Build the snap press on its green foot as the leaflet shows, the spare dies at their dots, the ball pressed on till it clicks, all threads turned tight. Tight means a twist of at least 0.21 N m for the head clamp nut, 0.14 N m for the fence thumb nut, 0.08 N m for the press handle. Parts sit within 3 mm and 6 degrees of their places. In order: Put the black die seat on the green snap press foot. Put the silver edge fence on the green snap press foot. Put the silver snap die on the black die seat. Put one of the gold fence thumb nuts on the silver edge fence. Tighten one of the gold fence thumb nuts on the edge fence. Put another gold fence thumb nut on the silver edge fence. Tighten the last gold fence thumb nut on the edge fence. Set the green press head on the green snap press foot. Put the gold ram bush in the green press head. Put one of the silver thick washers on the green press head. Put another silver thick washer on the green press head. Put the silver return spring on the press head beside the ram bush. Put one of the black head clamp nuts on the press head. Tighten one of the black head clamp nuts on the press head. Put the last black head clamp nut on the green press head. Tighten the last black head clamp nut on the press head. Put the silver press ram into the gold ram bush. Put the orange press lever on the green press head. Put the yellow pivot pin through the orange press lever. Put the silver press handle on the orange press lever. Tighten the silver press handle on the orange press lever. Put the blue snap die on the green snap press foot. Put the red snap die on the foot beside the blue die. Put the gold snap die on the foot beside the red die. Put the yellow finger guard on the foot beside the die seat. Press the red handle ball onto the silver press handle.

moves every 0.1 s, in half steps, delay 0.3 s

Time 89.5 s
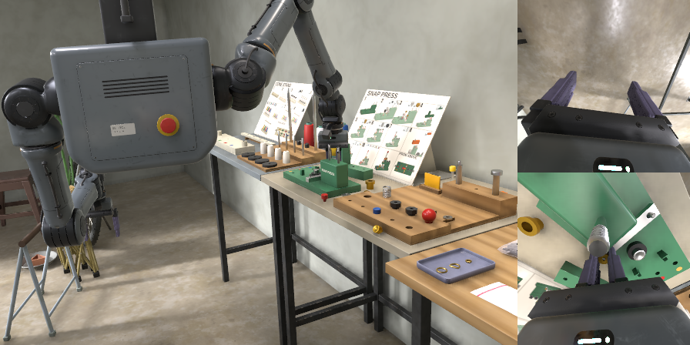C516 R557608631500600500403500524019e530472601 L357653629500600500402500481094e368608540

R503500499500514500500
hold
R503498499498504499500
hold
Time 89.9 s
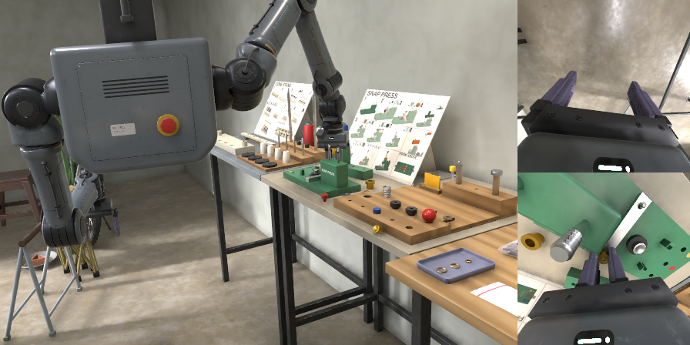C516 R557608631499600500409499540020e531472600 L357653629500600500402500481094e368608540

hold
R503500499501502498511
hold
hold
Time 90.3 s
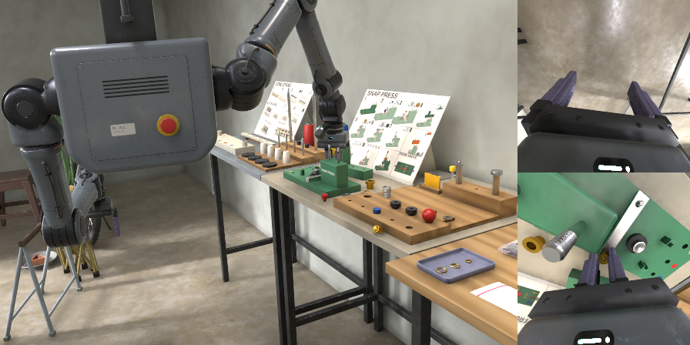C516 R557608631499600500409500542020e531472600 L357653629500600500402500481094e368608540

hold
hold
hold
R499492502
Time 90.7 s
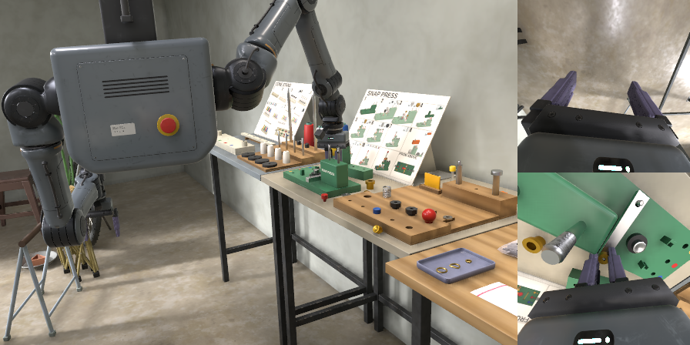C516 R558608631500600500410500543025e531472600 L357653629500600500402500481094e368608540

R499478502
R504470500500494500506
R511474500500482500500
R517480501502470501500
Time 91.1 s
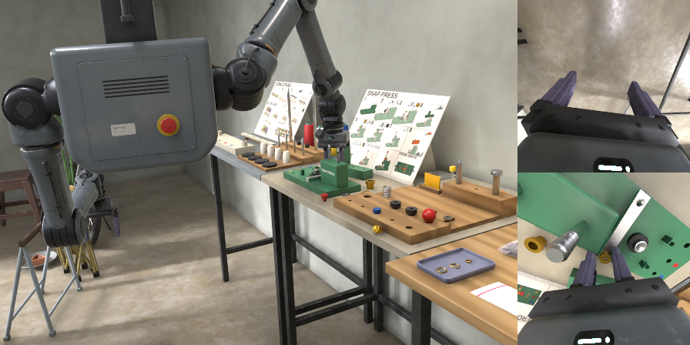C516 R558607631500600500410500543031e530470599 L357653629500600500402500481094e368608540

R524484500503462499500
R528486497503450499500
R527488492503438499500e495498502
R528492486501430498500e494500504
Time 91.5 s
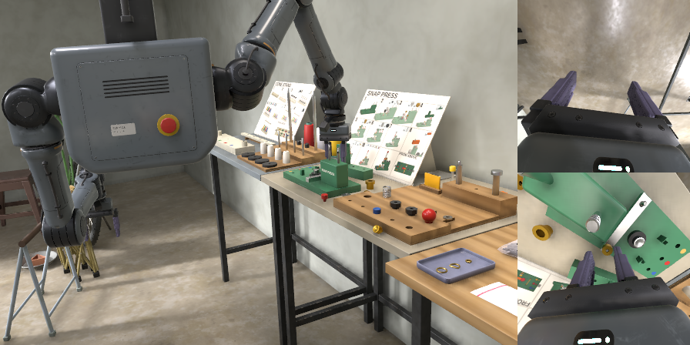C516 R561601631500600501404500527037e528468598 L357653629500600500402500481094e368608540

R526496481501426498500
R521500477501426498500
R518502473500426496500
R515504472500426496500
